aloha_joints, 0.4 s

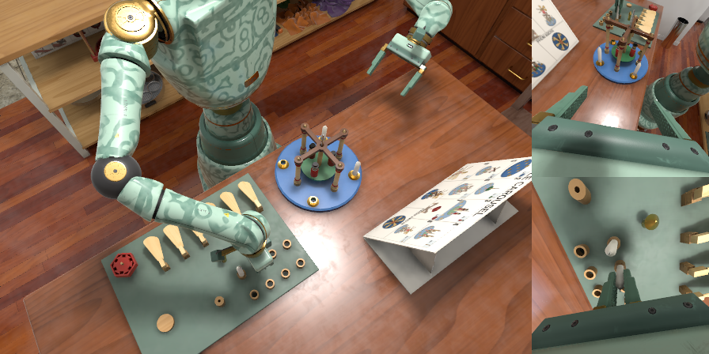R joints 71 53 -93 81 -124 78 -66, 484 -368 820, 0 0 -100, -96 26 0, 13. L joints 49 59 -53 87 -86 86 70, 455 255 945, -6 -77 -63, -100 9 0, 110. Torso joints 362. Base. Camera 716 -517 1765, -35 33 -88, 75 66 -5
[0.850, 1.027, -0.929, 1.518, -1.506, 1.505, 1.228, 1.00, 1.242, 0.932, -1.621, 1.415, -2.163, 1.355, -1.150, 0.12, 0.362, 0.000, 0.000, 0.000]

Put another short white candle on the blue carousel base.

[0.850, 1.026, -0.930, 1.516, -1.506, 1.506, 1.226, 1.00, 1.308, 0.955, -1.623, 1.500, -2.181, 1.437, -1.129, 0.00, 0.362, 0.000, 0.000, 0.000]
